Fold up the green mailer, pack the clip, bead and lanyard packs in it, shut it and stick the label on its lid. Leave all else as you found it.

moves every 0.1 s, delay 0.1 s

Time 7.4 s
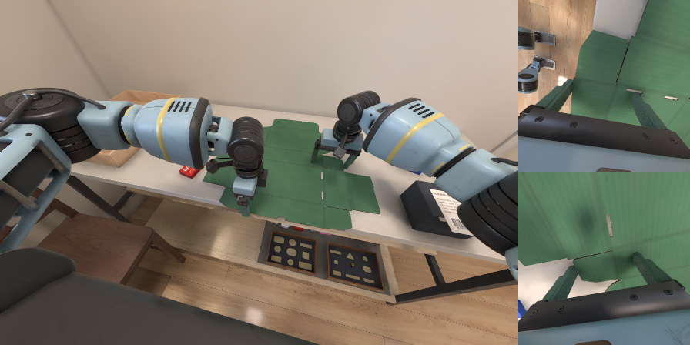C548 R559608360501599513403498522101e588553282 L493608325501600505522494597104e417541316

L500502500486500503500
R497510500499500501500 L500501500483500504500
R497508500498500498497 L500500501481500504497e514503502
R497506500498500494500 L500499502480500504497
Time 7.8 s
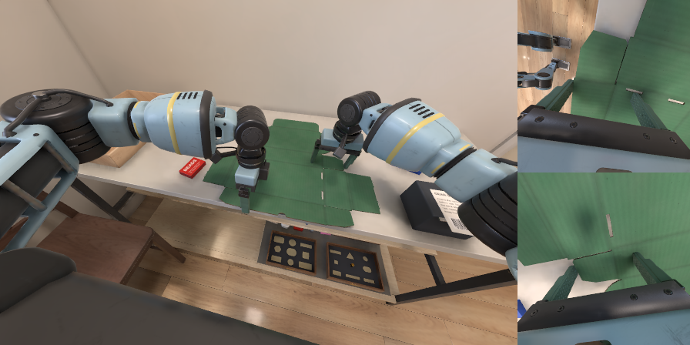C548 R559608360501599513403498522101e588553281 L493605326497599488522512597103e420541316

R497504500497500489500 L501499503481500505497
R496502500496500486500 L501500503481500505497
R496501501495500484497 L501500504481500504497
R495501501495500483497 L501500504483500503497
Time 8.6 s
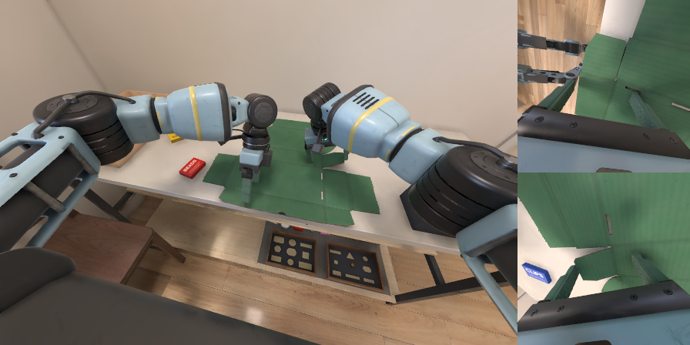C548 R557603360542591503411541520095e565547288 L493600326493595471521530593100e426541317

R496502500499500497497 L505486486520482496500e477480496
R500501499502500509504 L508487479515467496497e484483496
R504497499504500518500e545494495 L510489477512461496497e490484496
R505491499505499523497 L510491477511461496500
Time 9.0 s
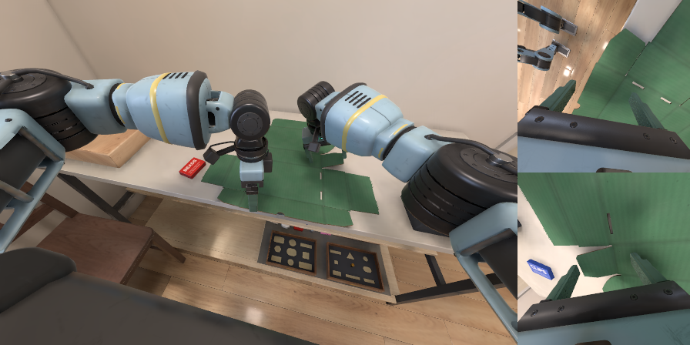C548 R557602359538593503409536521098e565547287 L496595319503600494490506599094e419534315

R495486497502487522497 L511496479509461493497
R482490493497472519500 L511504482506460490500
R474492493495463517497 L509509485504459488497
R472494493495461516500 L510511485504460487500e502520502
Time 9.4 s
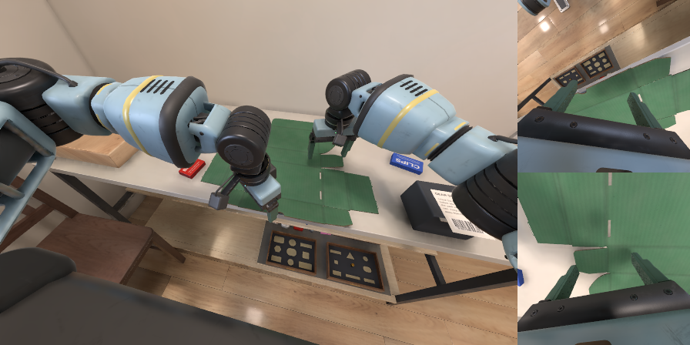C548 R552598358506600508400506494095e582546284 L500594310512599511436500577088e418531314

R470498493499461513500 L511512484504460487497e505536504
R466504493505461511497 L511512485505460487500e513534504
R463509493510460509500 L508510489504468490497
R461508494512460509497e504513496 L505503495502484494500
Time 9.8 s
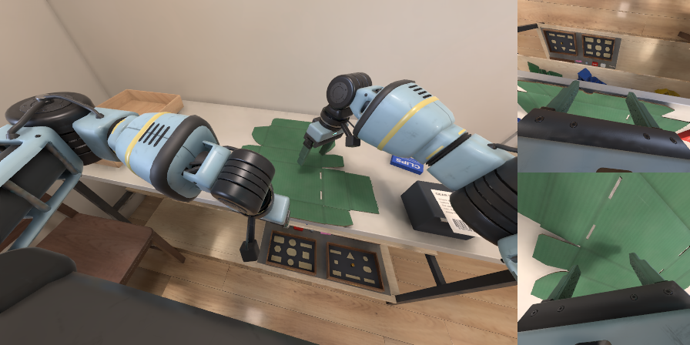C548 R536598354481598507426491433089e584550283 L505599304520594528404513526082e422544316

R460512493512459509500e500514497 L500502498500496498497
R459513494513459509497e495515499 L499500500
R468510495510468508500 L500500500500500500497
R485505497505484504497
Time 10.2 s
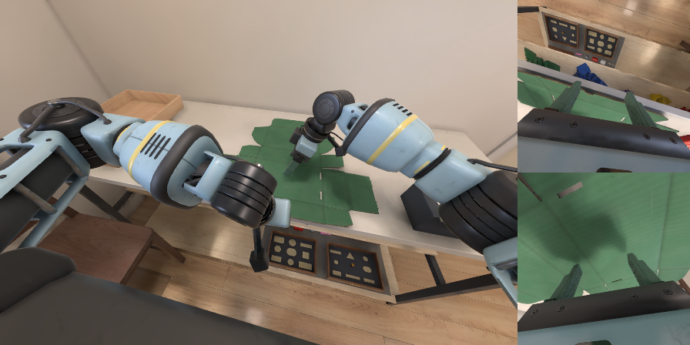C548 R520603352465593509474499403083e583557282 L505600303521593529403514522076e423545316

L500501500500500501497
R500500500500500500497
L500500500500500500497
R500500500500501500497
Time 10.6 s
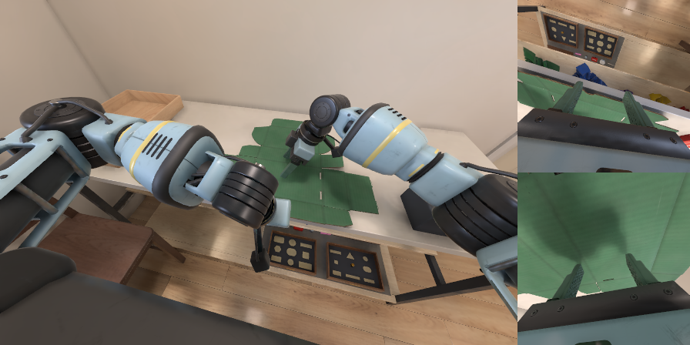C548 R519603351463593508478500402077e582557282 L505600303520594529403514522070e423545316

L500500500500500500497
R501500500500500500497
L500500500500500500497
R500500500500500500497
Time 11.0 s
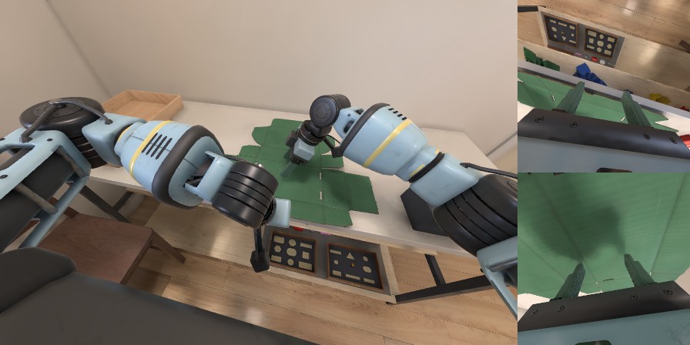C548 R519603351463593509478500403071e582557282 L505600303520594529403514522064e423545316

L500500500500500500497
R500500500500500500497
L500500500500500500497
R500500500500500500497
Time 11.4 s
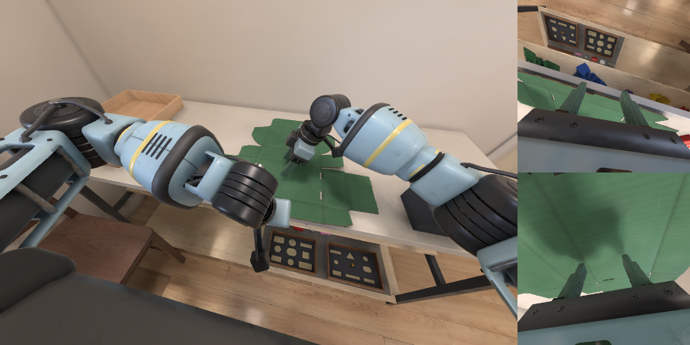C548 R519603351463593509478500403065e582557282 L505600303520594529403514522058e423545316

L500500500500500500497
R500500500500500500497
L500500500500500500497
R500501500500500500497
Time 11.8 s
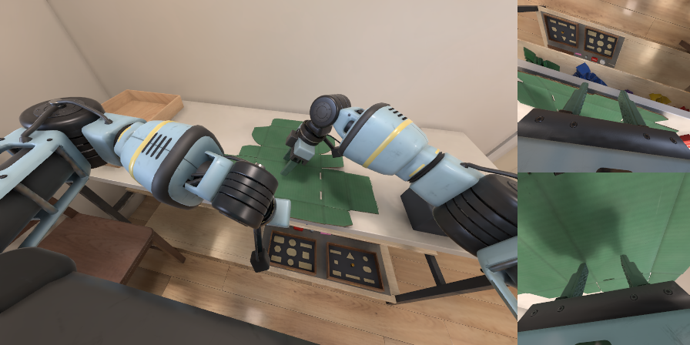C548 R519603351463593509478500403059e583557282 L505600303520593529403514522052e423545316

L500500500500500500497
R500500500500500500497
L500500500500500500497
R500500500500500500497
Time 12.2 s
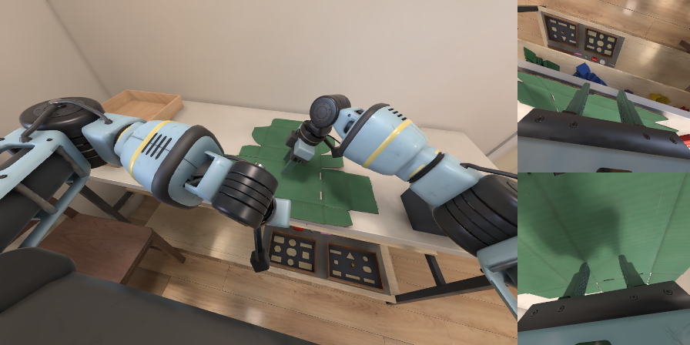C548 R519603351463593509478500403053e583557282 L505600303520593529403514522046e423545316

L500500500500500500497
R500500500500500500497
L500500500500500500497
R500500500500500500497
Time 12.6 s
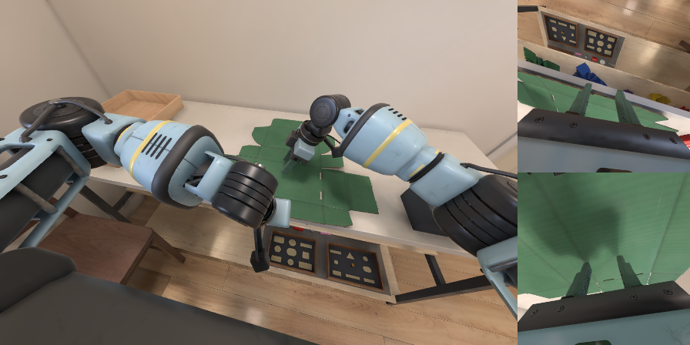C548 R519603351463593509478500403047e583557282 L505600303520593529403514522040e423545316

L500500500500500500497
hold
L500500500500500500497
hold
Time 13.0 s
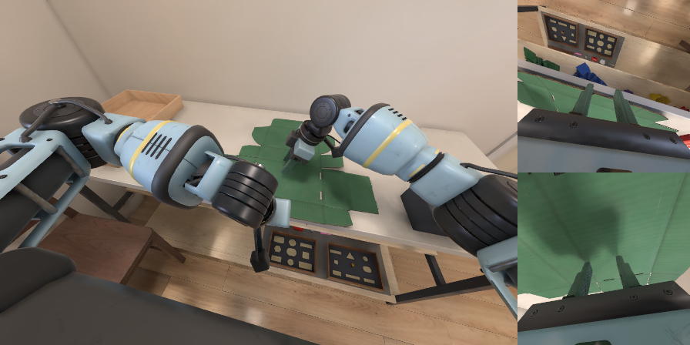C548 R519603351463593509478500403044e583557282 L505600303520593529403514522034e423545316

L500500500500500500497
hold
L500500500500500500497
hold
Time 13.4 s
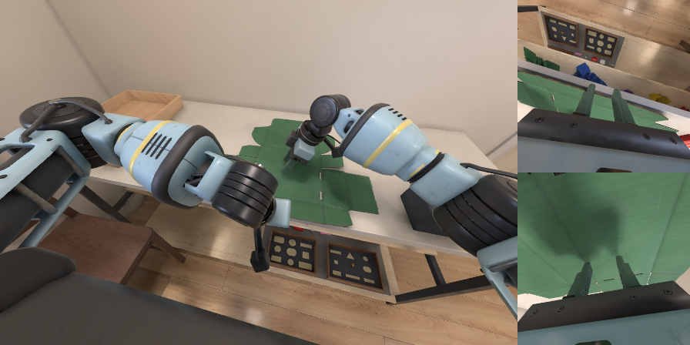C548 R519603351463593509478500403044e583557282 L505600303520593529403514522028e423545316

L500500500500500500497
hold
L500500500500500500497
hold
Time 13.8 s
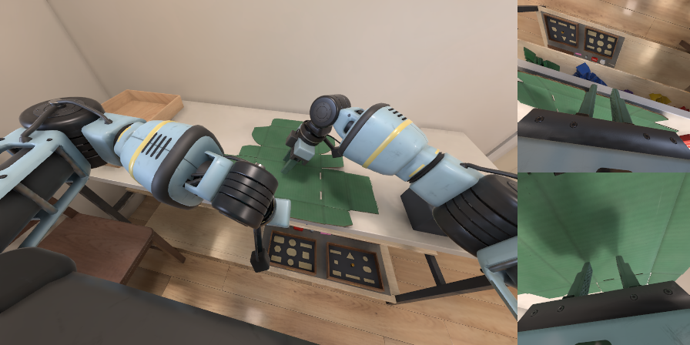C548 R519603351463593509478500403044e583557282 L505600303520593529403514522022e423545316

L500500500500500500497
hold
L500500500500500500497
hold
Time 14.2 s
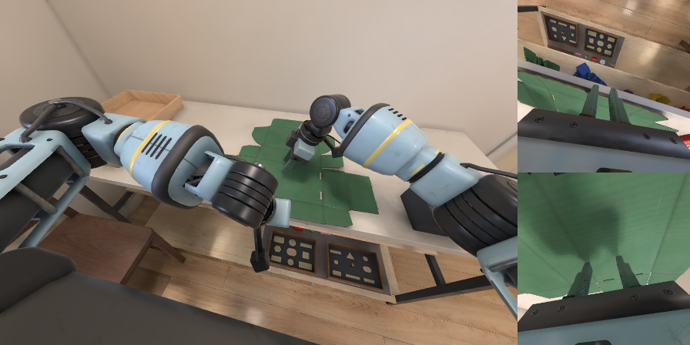C548 R519603351463593509478500403044e583557282 L505600303520593529403514522016e423545316

L500500500500500500497
hold
L500500500500500500497
hold
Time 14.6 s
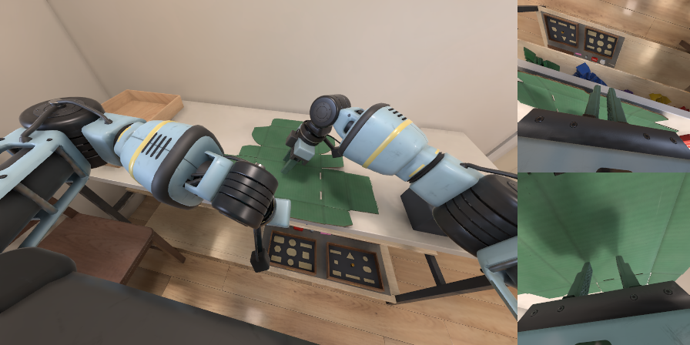C548 R519603351463593509478500403044e583557282 L505600303520593529403514522010e423545316

L500500500500500500497
hold
L500501500500500500495
R498506500500499500500 L500508503504499499500
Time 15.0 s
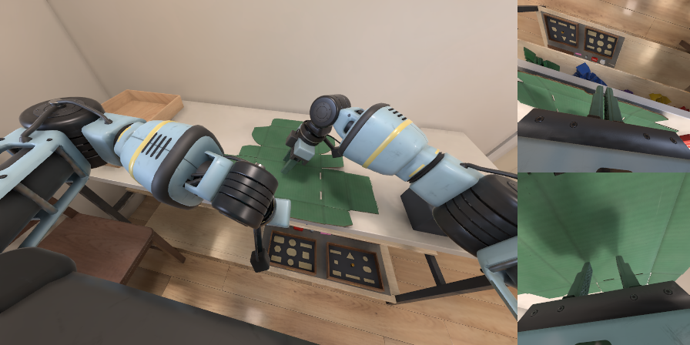C548 R519603351463593509478500403044e583557282 L505600303520593529403514522000e423545316

R496514500 L501515505509498498500
R497517500499499500500 L501514507508498498500
R499514501 L502508510504499499500
R500510500 L502503510
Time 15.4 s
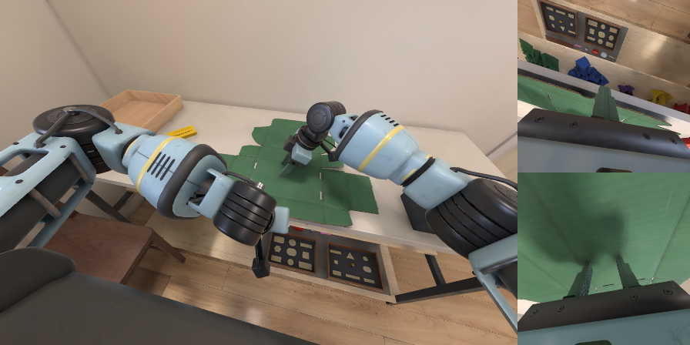C548 R518607352463593508479500402044e581559282 L505605306521590538403514521000e424548316

L501502508
L501497508501500499500
L502489510503499498500
L503482514504499497500e497489500
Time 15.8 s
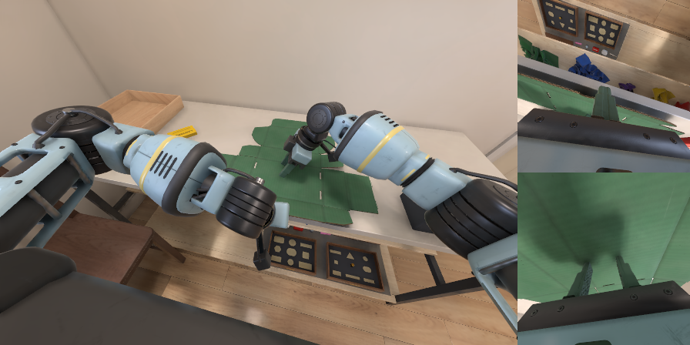C548 R518608352463592508479500402044e581560283 L506603310522589541403515521000e423548316

L504480517504499495500e491488500
L504481521505499493500e487490499
L504483525505499492500
L505486528505498492500
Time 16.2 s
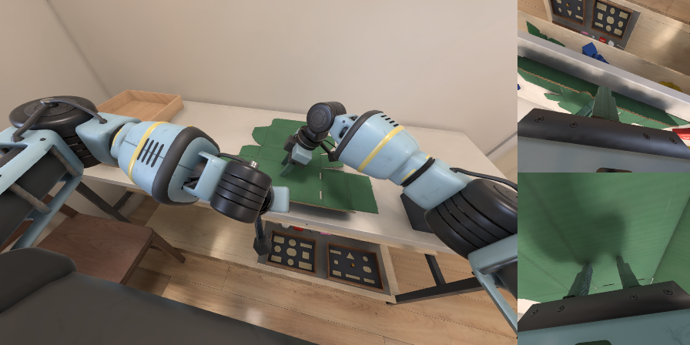C548 R518607352463592508479500402044e581560283 L508596317530584546405522521000e419544316

L506490529505498492500
L506496528506498492500
L505501528505498492500
L505505525504498494500e494506499
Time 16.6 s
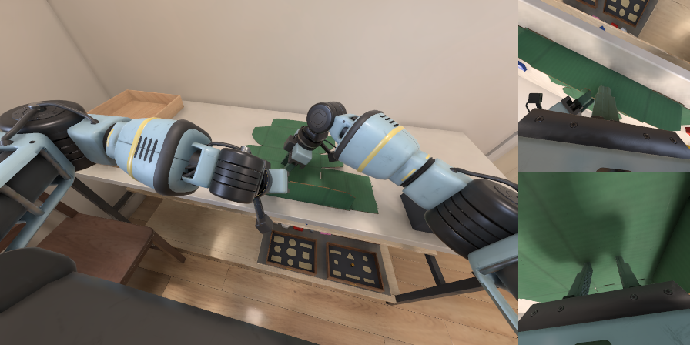C548 R518607352463592508479500402044e581560283 L510593327536577552407530520000e416545315

L504508522
L503509517501500498500
L502508512
L501505508
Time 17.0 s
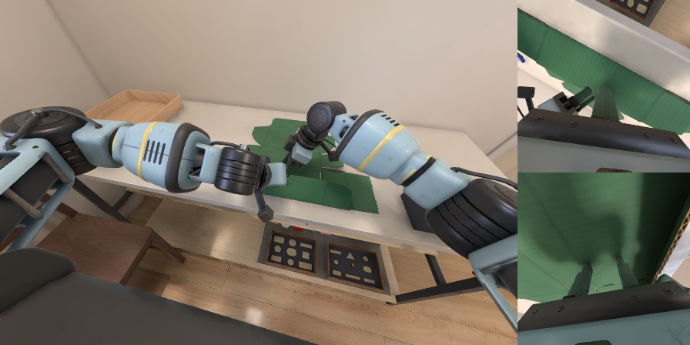C548 R518607352463592508479500402044e581559283 L511596334540574554408535520000e414548314

hold
L499497498
R500508499499501499496 L497491490
R507489497494514498500 L496490483499500503500
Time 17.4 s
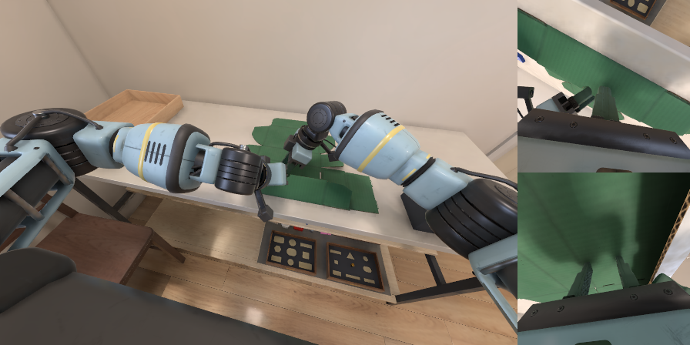C548 R518607352463592508479500402044e581559283 L511595333540574554408535520000e414548314

R515464493487532497509e511477500 L495493479497501506500
R522451488487542497500e521470497 L496497475496502507500
R526459480490543495500e529476491 L496501474496502507500
R529472475492543495500e532483488 L493501477492497506540
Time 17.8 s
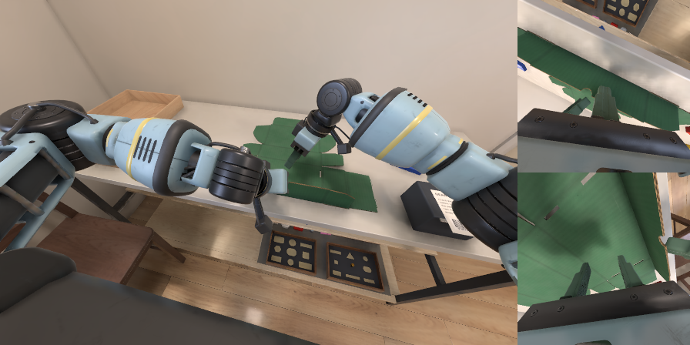C548 R525593348471595510436488424050e586552282 L509593324535579551406528520000e416545315

R531479473494543494500e531485486 L486489481485486502540
R532483470496544494500e529486485 L479479484480477498540e492487499
R531486468498546494500e528488484 L472478492482470497530e489487496
R529489468499547496500e525491484 L467482502486465498500e485491496
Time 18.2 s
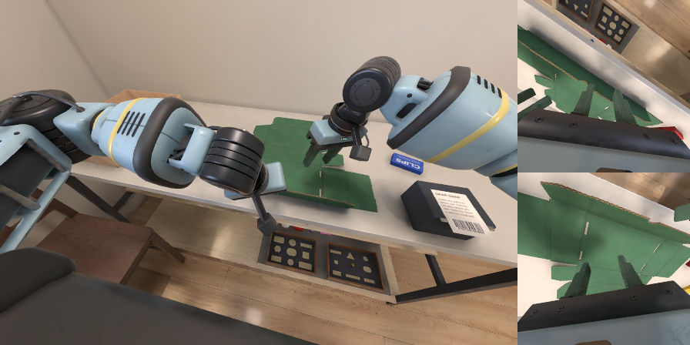C548 R540583334490598517401492488050e603544274 L500587316521590537405528485049e415540314

R524496470503547499500 L464487509491464499500e484494496
R519504470508547501500 L462492511495466500500e482495495
R515507471511546502500 L461497512500468501500e483495494
R513507472511545503500e512511488 L460505512506471503500
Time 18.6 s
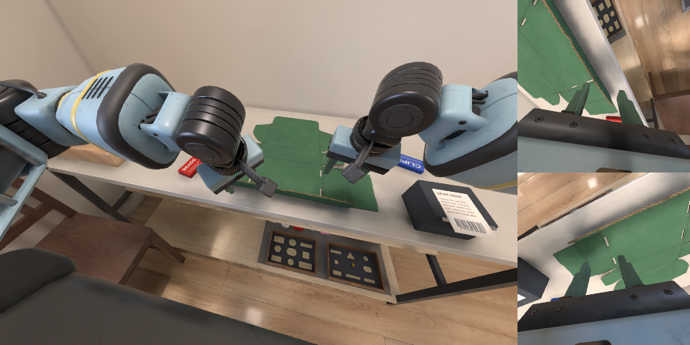C548 R548582322504596527412490546050e610543268 L486582319506594535422526443050e409537313

R513509472511545503500 L462510511510475504500
R514509472512547503500 L477507507507485503500
R513507473512545503500 L493502502
R508504482508530502500 L500500500
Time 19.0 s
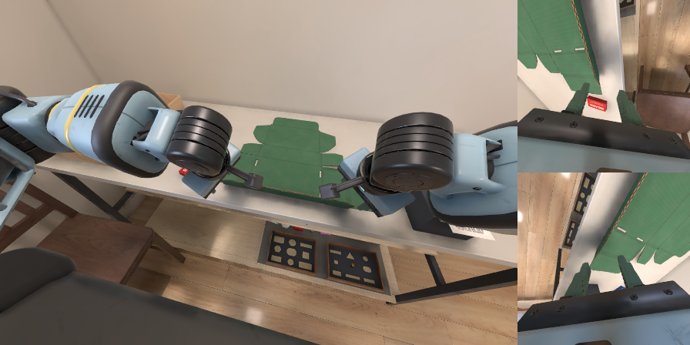C548 R554587310521591536460475588050e614549264 L474586323490590543441530425050e404539311

R503502493
hold
hold
R500514506505503499492e500495501 L497513513505501499492
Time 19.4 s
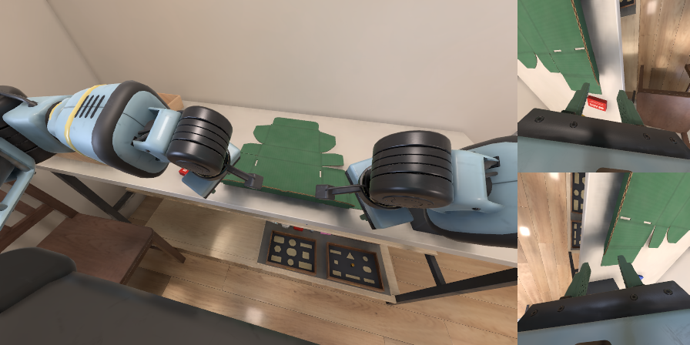C548 R555587307527590535477470593050e614552264 L474586323490590543441530425050e404539311

R500526511509505498474e500500501 L493526524509502498474
R503526514506503499500e500506499 L493527524506501498500
R506519514502501500465 L498519519502500499468
R507509514 L502509516
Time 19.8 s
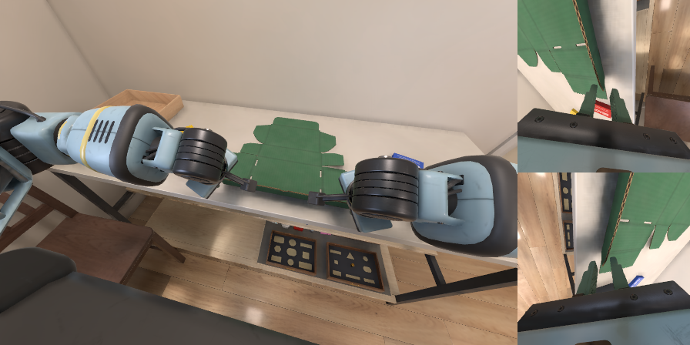C548 R556596311530586541480463591017e614552264 L472595332493586550441537428018e400543309

R503500515499498500500 L504500514500501501500
R500498521494489496500 L508497517497506503500
R497497528489477492500 L512497521493512507500
R492498530486464489500e491484510 L515498520492523512500e513489505
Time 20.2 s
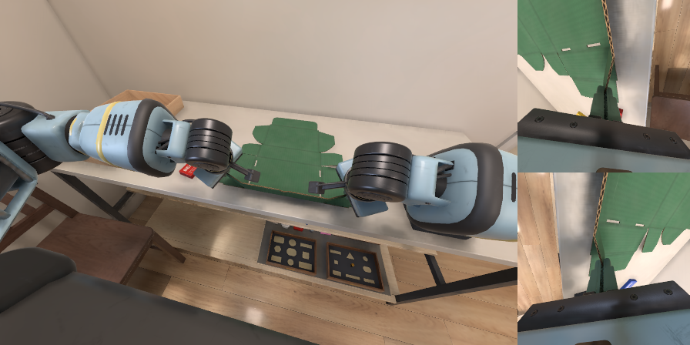C548 R557595320528587541470467589002e613551266 L475594339494587549436534431002e402544311

R486499530487454487500e491483510 L518499518493533514500e513488504
R480501526488448487500e490486509 L520500515494539513500e512491504
R476503522488447488500e488490510 L522502512494540512500e513494504
R472505517489447490500e488493509 L522503509493538511500e514495505
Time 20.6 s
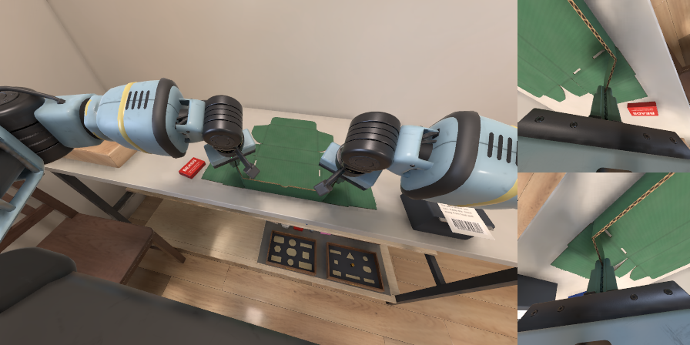C548 R551594331517590540416492553002e609545269 L482593346499591542406514467002e407539312

R470507511489447492500e488493509 L521504506493537509500e514497504
R469506504492447493500e490492507 L518503502496532507500
R468505496495445493500e493495505 L515502499499527505500
R470505489497444492500e494499504 L512501498501521503500
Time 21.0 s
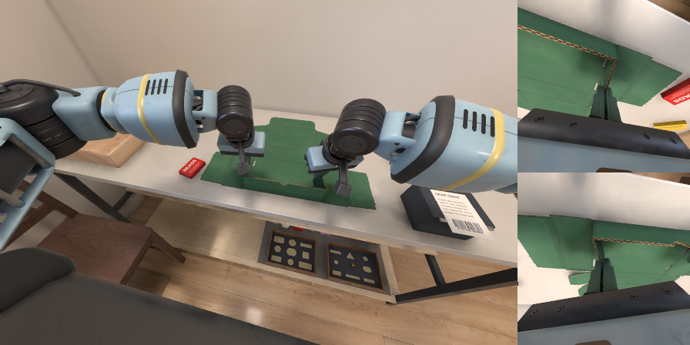C548 R539595335498594534403506478002e604541273 L491594348506594533401501516002e412538314

R473506483498444492500e494500504 L509501498501515502500
R479506482498453493500e497500502 L506500499501510501500
R486506484498465494500e497501502 L504501499500507501500
R491505490498479496500e497501502
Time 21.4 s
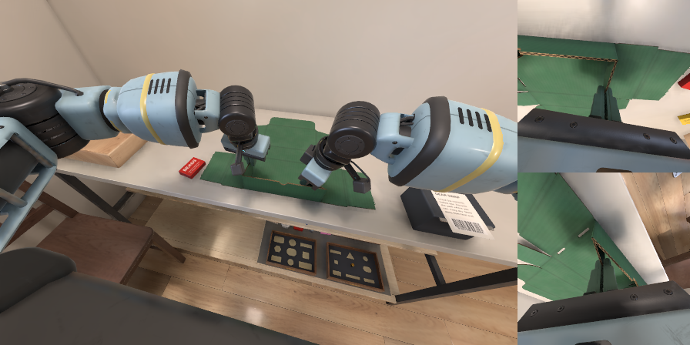C548 R529596328485596525448514416002e603540274 L494594347511594532408498538002e413537314

R495505495499491498500
R503503505500513501500 L501501500500501500500
R511501515501537504500
R519500520501552506500e500500500 L503501499500506501500
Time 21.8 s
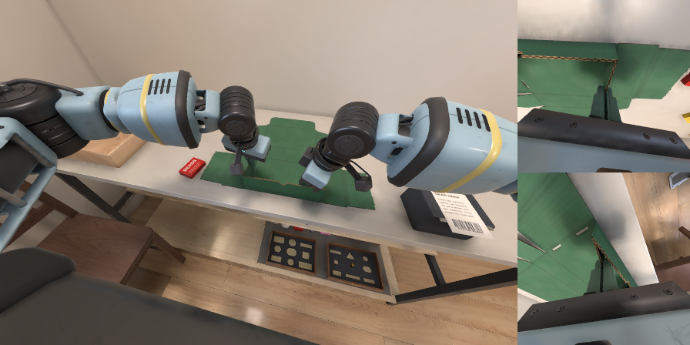C548 R530596329486596526441513420002e603541274 L495594347512594532408498540002e413537314

R524500517502556507500e500499500 L506501497500512502500
R528501511502556507500e503500498 L512502492501526504500
R530501506503555507500e506502496 L518502485501542507500
R523502502502540505500e503502498 L518504479501551508500
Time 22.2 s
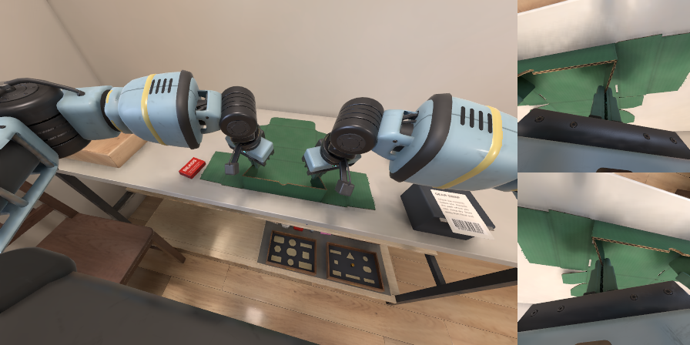C548 R540595335501594533401505489002e604540273 L499594344517594529424494564002e414537314

R511502500502519502500 L514504476501552508500
R504502501501506500500 L509504476501547508500
L504504480501539507500
L500504487501525505500
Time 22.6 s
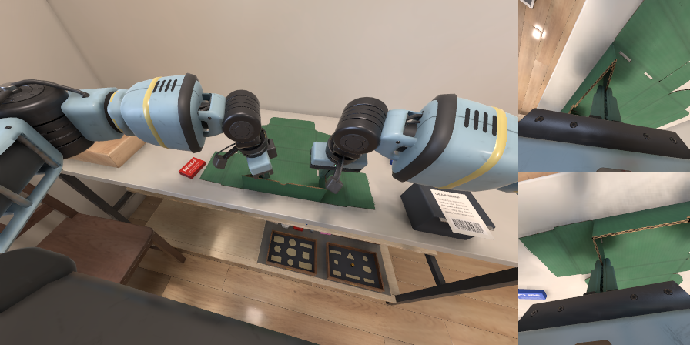C548 R545595335506594533401501516002e605541273 L505595333525596514492487599002e415538315

L498503495501511503500
L496501509500487500500e501496500
R501502500 L494499522499461496500e501495500
R501501499502499499500 L491498525501454494500e497496499
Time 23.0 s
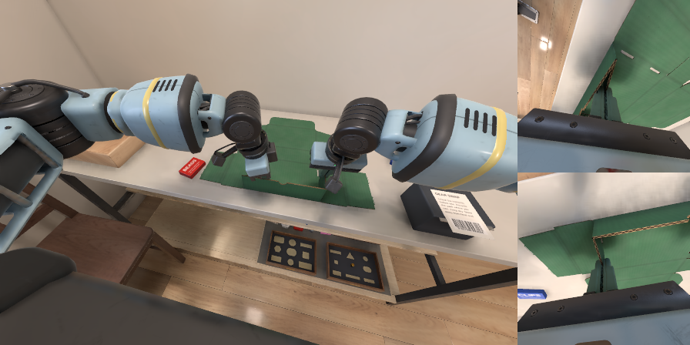C548 R544595335506594533401501516002e605540273 L504595336524595518476488596002e415537315

R500500498504499499500 L489497518503462493500
R500499497506500498500 L488497513505468493500
R500499496506500498514 L488497512506470493514
R500499496507500498500 L487497509506471492500
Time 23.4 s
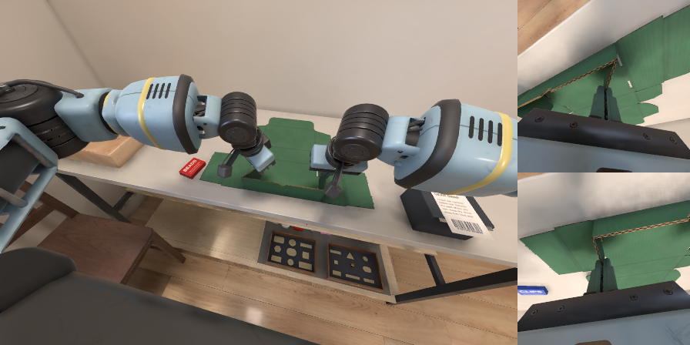C548 R544594334508591541401501516003e606541272 L500593342521592534431489572006e413538314

R500499495508500498500 L486496506507472490500
R499496495509501498500 L485494503508473490500e489501497
R500495494509502498514 L485494502508473489514e493502498
R502490491507507500500 L485490498505475490500e494501498
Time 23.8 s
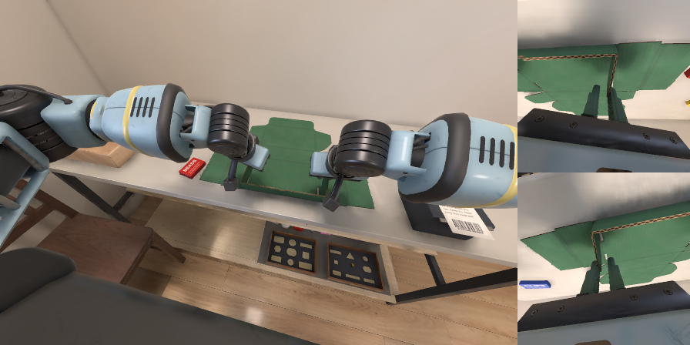C548 R544593332511585551402502517023e608541270 L494591344517585549409494542023e409539313

R505484487504513504515 L486484494501479492540e492495497
R508482495495511509500 L491482501491486497540e501500500
R511488508484503513500 L496487514478494504540e512502504
R514492517478498516500 L501492524471500507540
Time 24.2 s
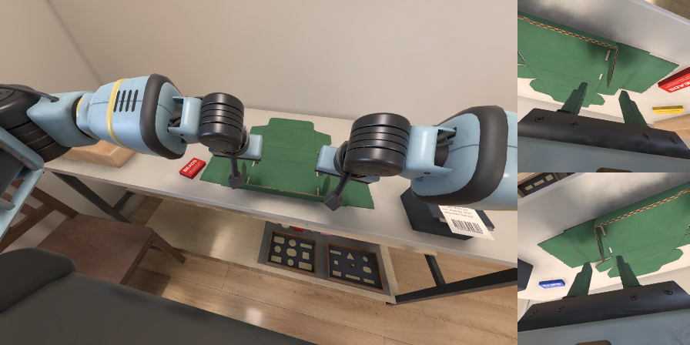C548 R547587330510587548405494531045e610538269 L489585344510588547401502516066e407538313

R514492521480497517500 L504493531475503505537
R515497521481497517500 L503501533480504504500
R519502526488498516500 L503507538487504503500
R523511530496501514500 L505515543493504502500
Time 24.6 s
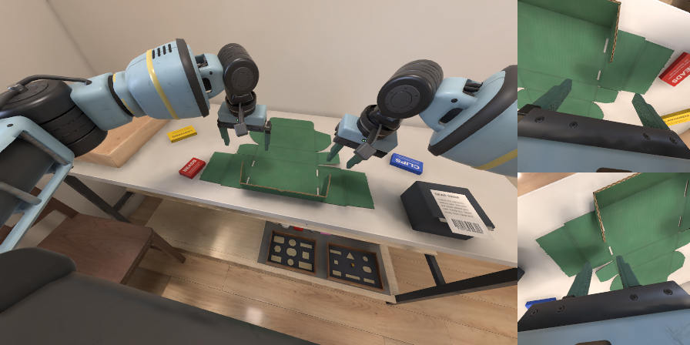C548 R553584339486597521407480531045e611540268 L490584357504599513402501520110e419538315

R527517533501503514500 L506525544497504501500
R530520536503503514500 L507539539501502498500
R527524538503503514500e492518505 L506541529503500497500e519518499
R515532536503502514500 L502525515503500498500
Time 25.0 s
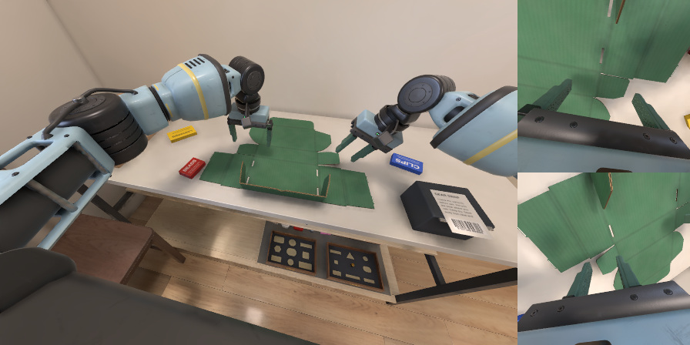C548 R565592353466592522415460534045e610548268 L493597374505600508403503524110e434543317

R505532527503501511500 L500506505
R501519514
R500505504501501501500
hold
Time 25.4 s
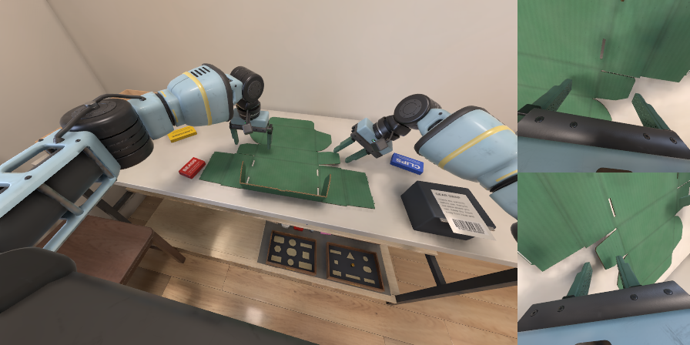C548 R568602363455586525421449534045e603555272 L494600376506599511403504524110e436546316

hold
R495505504500497500500 L496510500500497500500
R490508507500495500500 L492520499500495500500
R485503507 L493522500
